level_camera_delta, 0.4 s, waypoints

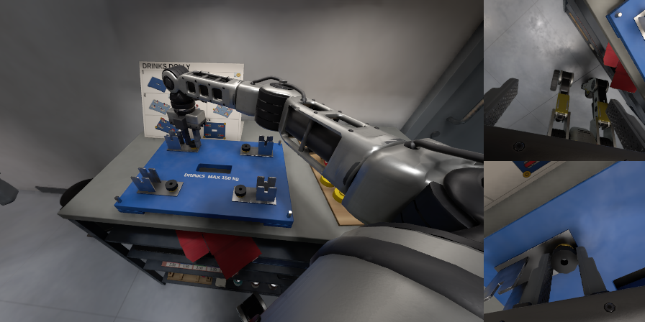R -174 336 474, 0 100 0, 94 0 -35, 30. L -327 151 80, 0 100 0, 83 0 56, 110. Base. Head -34 42. Camera 1259, 0 67 74, 100 0 0

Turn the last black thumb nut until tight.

R501500500500605500470 L500500500 B500500500
